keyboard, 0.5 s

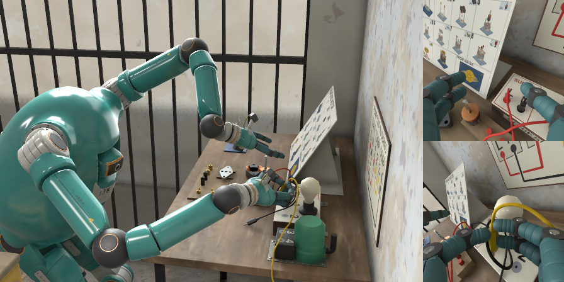R 202 627 1246, 73 17 66, 57 40 -72, 4, tips 0 -12 130, 12 8 131, -12 10 131. L 186 600 1445, 81 46 35, 37 6 -93, 74, tips 0 46 146, 12 -45 147, -12 -45 147. Base. Camera 778, 0 37 93, 100 1 0

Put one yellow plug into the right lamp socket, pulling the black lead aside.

R> d3 f43 w3 k13 e1 l18 x4 L> x1
